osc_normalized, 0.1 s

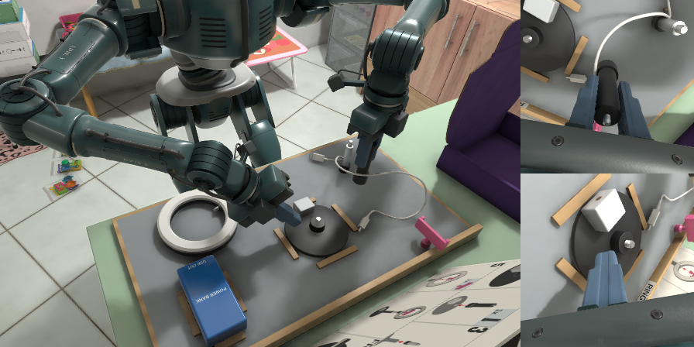R 523 -86 55, 25 65 -72, 24 68 70, 0. L 512 74 137, -1 0 -100, -30 95 1, 21. Base. Camera 878 -368 598, -62 36 -69, 48 88 3

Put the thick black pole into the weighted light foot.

[0.000, 0.000, 0.000, 0.000, 0.000, 0.000, 0.99, 0.021, -0.088, -0.003, -0.003, -0.002, 0.310, 0.72, 0.000, 0.000, 0.000]
